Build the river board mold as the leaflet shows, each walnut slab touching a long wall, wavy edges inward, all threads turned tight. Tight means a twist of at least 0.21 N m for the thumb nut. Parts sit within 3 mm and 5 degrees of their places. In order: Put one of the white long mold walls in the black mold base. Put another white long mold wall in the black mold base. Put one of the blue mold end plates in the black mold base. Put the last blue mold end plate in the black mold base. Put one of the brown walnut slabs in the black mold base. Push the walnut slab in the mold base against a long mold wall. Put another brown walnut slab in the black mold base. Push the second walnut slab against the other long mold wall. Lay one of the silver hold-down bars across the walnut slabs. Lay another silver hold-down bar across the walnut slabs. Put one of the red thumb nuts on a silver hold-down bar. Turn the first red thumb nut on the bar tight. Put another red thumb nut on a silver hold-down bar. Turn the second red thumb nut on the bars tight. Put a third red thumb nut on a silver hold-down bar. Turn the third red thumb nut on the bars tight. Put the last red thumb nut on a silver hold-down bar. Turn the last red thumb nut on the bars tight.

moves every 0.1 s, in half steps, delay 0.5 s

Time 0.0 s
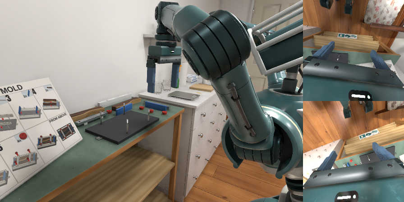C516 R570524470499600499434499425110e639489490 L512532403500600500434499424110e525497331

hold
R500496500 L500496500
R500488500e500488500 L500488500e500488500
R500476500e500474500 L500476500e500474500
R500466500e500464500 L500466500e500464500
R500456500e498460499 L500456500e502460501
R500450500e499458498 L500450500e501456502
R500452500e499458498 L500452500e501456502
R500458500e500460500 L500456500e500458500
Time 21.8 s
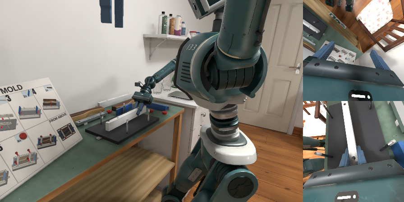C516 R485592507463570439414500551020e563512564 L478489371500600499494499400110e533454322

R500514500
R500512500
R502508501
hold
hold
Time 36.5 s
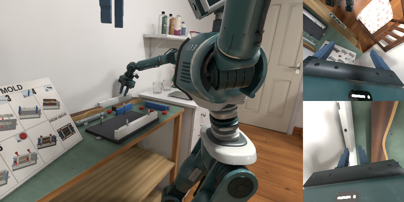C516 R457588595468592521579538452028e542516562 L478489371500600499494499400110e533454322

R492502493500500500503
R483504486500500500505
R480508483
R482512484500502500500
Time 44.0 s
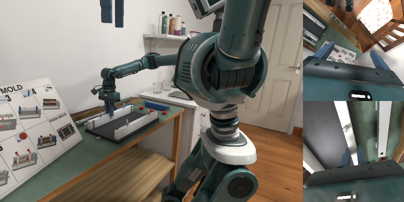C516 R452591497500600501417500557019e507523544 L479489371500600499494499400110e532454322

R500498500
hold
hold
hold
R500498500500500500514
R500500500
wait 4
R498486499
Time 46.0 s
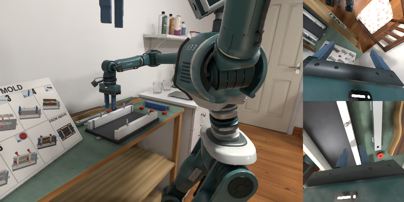C516 R453579499500600501420500560033e509518547 L478489371500600499494499400110e532454322

R575510588500558500500
R574522587500558500497
R572532585501556498497
R571540582501554498500
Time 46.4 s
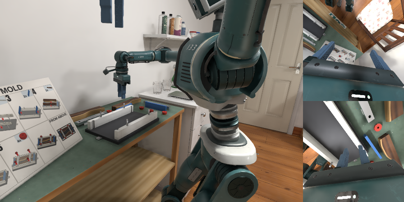C516 R470569518500600500454500589030e535514561 L479489371500600499494499400110e532454322

R569546582500554500500
R568550579500552500500e572490491
R562550571500546500500e558496489
R552546562500540500500
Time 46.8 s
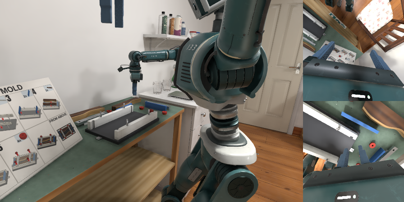C516 R484571535500600500492500600027e553512564 L479489371500600499494499400110e532454322

R538534545502530499500
R525522529502520501500
R512510514500510500500
hold
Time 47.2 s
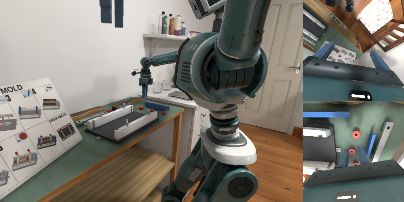C516 R499581554500600500533500595027e571509563 L479489371500600499494499400110e532454322

hold
hold
hold
R510506495
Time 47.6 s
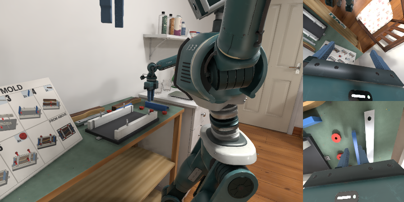C516 R509589565500600500555500584027e578508561 L478489371500600499494499400110e532454322

R520516489500502500500
R517528491
R510538495
R505538497
R502532499
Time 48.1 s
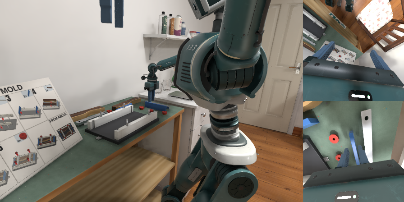C516 R509589565500600500555500583027e579508561 L478489371500600499494499400110e532454322

R500518500
hold
hold
R500498500500500500472
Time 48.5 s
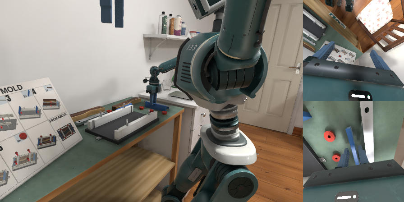C516 R512595563500600500556500583027e579507561 L479489371500600499494499400110e532454322

hold
R500500500
hold
hold
hold
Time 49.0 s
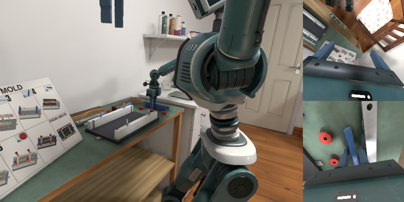C516 R512599563500600500556500583027e577508561 L478489371500600499494499400110e532454322

hold
hold
R500484500
R497462495
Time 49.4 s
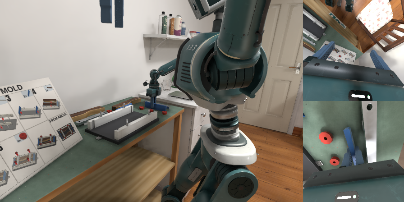C516 R512599563500600500556500583011e577508561 L478489371500600499494499400110e532454322

R486438477
R474424456e509506499
R463420436
R455428421
R447456408
R443486401
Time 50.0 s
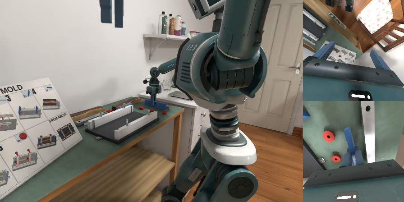C516 R511591561500600500556500583011e579507561 L479489372500600499494499400110e532454322

R446512404
R453526414
R465528437
R479522460
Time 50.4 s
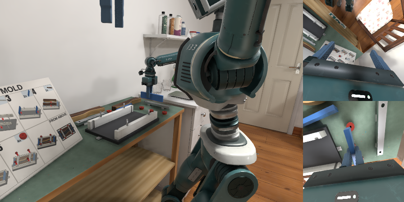C516 R503577547500600500556500583011e576508562 L479489371500600499494499400110e532454322

R491510481
R497502495
R500500500
hold
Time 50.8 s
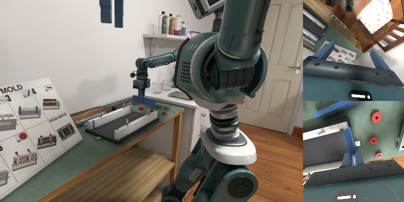C516 R491581526501600500556499583011e553513564 L478489371500600499494499400110e532454322

hold
hold
hold
R500508500500502500500
R500514500501502502500
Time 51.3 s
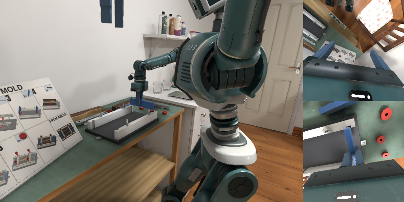C516 R490583523500600500556500583011e551514564 L478489371500600499494499400110e532454322

R500516500
R500514500
R500510500
hold
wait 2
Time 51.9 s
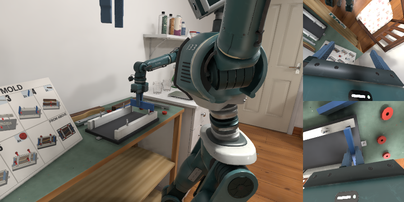C516 R490585523499600501557500582011e551514564 L478489371500600499494499400110e532454322

R500510500
R500522500
R500532500
R502534501
R502528501500502500500
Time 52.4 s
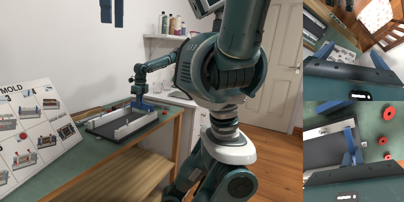C516 R490586523499600501557500582011e551514564 L478489371500600499494499400110e532454322

R502520501
R500510500
R500504500
hold
